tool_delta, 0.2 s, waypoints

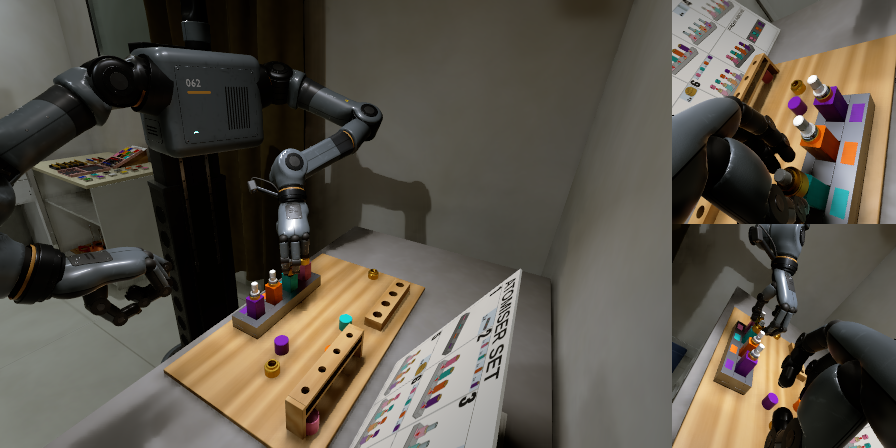R -263 312 392, 23 94 25, 64 -34 69, 9, tips 18 28 107, 25 64 109, 6 44 75, -13 40 67. L -94 385 646, 0 100 0, -23 0 97, 34, tips 17 -21 124, 26 -72 125, 6 -72 125, -13 -40 67. Camera 493, 1 40 91, 100 -4 0

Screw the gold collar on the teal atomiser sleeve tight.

R500499501t500500500i499500500m500500500r500500499 L501498503501500446501t500500500i500500500m500500500r500500500
